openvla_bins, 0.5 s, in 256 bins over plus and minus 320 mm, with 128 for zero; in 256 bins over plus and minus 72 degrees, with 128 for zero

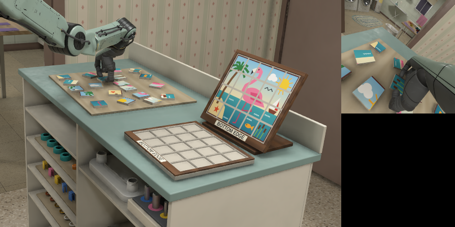R -267 -134 2022, -7 94 35, -52 -33 79, 26, tips 22 25 129, 22 88 130, 8 53 82, -13 48 73. Base. Camera 611, 7 -94 -35

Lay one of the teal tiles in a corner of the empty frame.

134 121 112 127 141 133 25 128 129 128 128 127 128 128 128 127 128 129 127 128 128 128
